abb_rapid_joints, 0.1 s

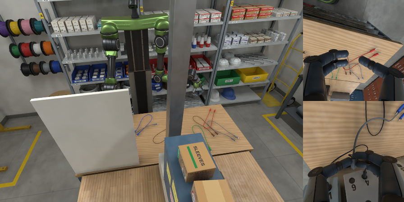R joints 14 29 76 -21 -90 -108, 652 -359 131, 12 28 -95, -8 96 28, 4, tips 0 -11 127, 12 10 130, -12 11 131. L joints 51 -11 128 -22 -81 -129, 304 520 152, 23 4 -97, -17 99 0, 21, tips 0 20 129, 12 -19 131, -12 -19 131. Torso joints 763. Base. Camera 1505 -45 1113, -78 8 -63, 13 99 -3
T_ROB_R: MoveAbsJ [14.0,28.5,76.2,-20.6,-90.0,-107.6], vmax, fine, tool0;
T_ROB_R: g_MoveTo 4.5;
T_ROB_R: Set_thumb [0.0,-11.0,127.3];
T_ROB_R: Set_index [11.5,10.3,130.0];
T_ROB_R: Set_middle [-11.5,10.9,130.6];
T_ROB_L: MoveAbsJ [50.5,-11.2,127.9,-21.9,-80.9,-129.4], vmax, fine, tool0;
T_ROB_L: g_MoveTo 21.4;
T_ROB_L: Set_thumb [0.0,19.7,129.3];
T_ROB_L: Set_index [11.5,-18.7,130.8];
T_ROB_L: Set_middle [-11.5,-18.8,130.6];
Set_torso [763.0];
Set_base [0.0,0.0,0.0];

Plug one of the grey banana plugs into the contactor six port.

T_ROB_R: MoveAbsJ [13.1,35.3,62.5,-22.3,-84.0,-105.9], vmax, fine, tool0;
T_ROB_R: g_MoveTo 0.0;
T_ROB_R: Set_thumb [0.0,-1.6,122.0];
T_ROB_R: Set_index [11.5,2.4,125.8];
T_ROB_R: Set_middle [-11.5,1.7,125.7];
T_ROB_L: g_MoveTo 21.3;
T_ROB_L: Set_thumb [0.0,20.0,129.3];
T_ROB_L: Set_index [11.5,-18.5,130.9];
T_ROB_L: Set_middle [-11.5,-19.4,130.6];
Set_base [0.0,0.1,0.0];
